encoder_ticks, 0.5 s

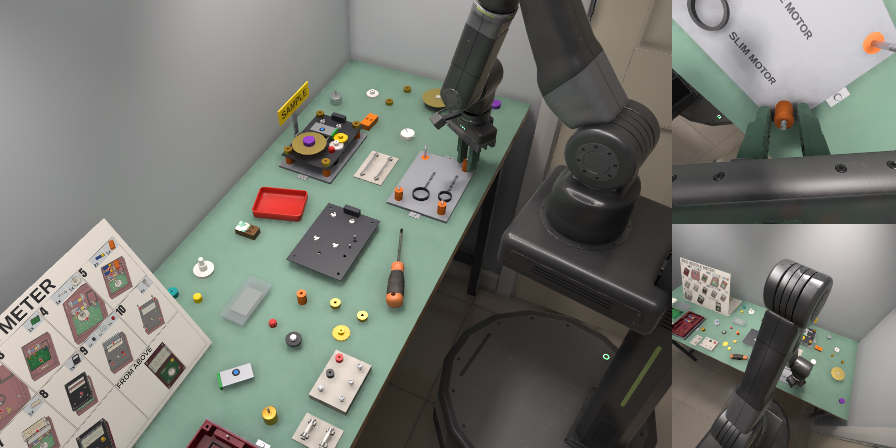R joints 2 43 123 0 13 -68, 350 -76 33, 0 0 -100, 91 -41 0, 25. Torso joints 492. Base. Camera -84 889 947, 45 -51 -73, -79 -61 -5
2074,2543,3451,2054,2200,1272,25,492,0,0,2048

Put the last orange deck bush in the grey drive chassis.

2072,2511,3452,2051,2230,1275,25,492,0,0,2048
